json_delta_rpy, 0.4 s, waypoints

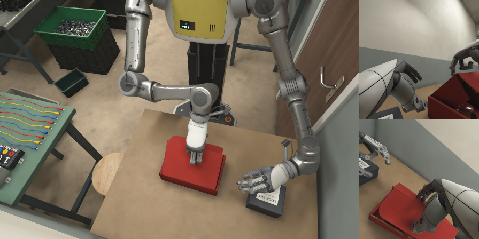R 578 119 1011, -1 0 -100, 100 -3 -1, 64, tips 12 10 134, 26 90 135, 7 90 135, -11 44 70. L 638 299 987, 20 -83 -53, -77 20 -60, 55, tips 13 -15 134, 26 -86 135, 7 -86 135, -11 -44 72. Base. Camera 925 203 1808, -49 -21 -84, -28 96 -7

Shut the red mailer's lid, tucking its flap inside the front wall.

{"right": {"position": {"x": 0.1, "y": -0.2, "z": -0.6}, "rotation": {"roll": 0.1, "pitch": -0.1, "yaw": 0.0}, "thumb": {"thumb_x": 0.1, "thumb_y": 1.8, "thumb_z": 0.1}, "middle": {"middle_x": 0.0, "middle_y": 0.1, "middle_z": 0.0}, "ring": {"ring_x": 0.0, "ring_y": 0.0, "ring_z": 0.1}}, "left": {"position": {"x": 40.9, "y": 7.0, "z": -17.4}, "rotation": {"roll": 14.9, "pitch": 5.3, "yaw": -7.1}, "thumb": {"thumb_x": 0.5, "thumb_y": 0.1, "thumb_z": 0.0}, "index": {"index_x": 0.0, "index_y": -0.1, "index_z": 0.0}, "middle": {"middle_x": 0.0, "middle_y": -0.2, "middle_z": 0.0}, "ring": {"ring_x": 0.0, "ring_y": 0.0, "ring_z": -0.7}}, "base": {"forward": 0.7, "left": 0.5, "turn_left": 0.0}}
